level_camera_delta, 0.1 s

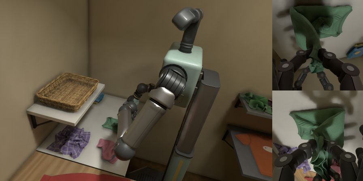R 39 897 1104, -40 91 -7, 87 35 -35, 0, tips 0 -9 145, 23 77 145, 0 8 148, -23 78 145. L 17 893 1015, -17 84 51, -92 -32 22, 0, tips 0 8 146, 23 -89 140, 0 -10 148, -23 -85 142. Base. Camera 1833, 7 53 84, 99 -13 0

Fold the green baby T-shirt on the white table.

R500500500t500530482i500500500m500455466r500500500 L500500500500500500499t500469480i500500500m500545467r500500500 B500500500
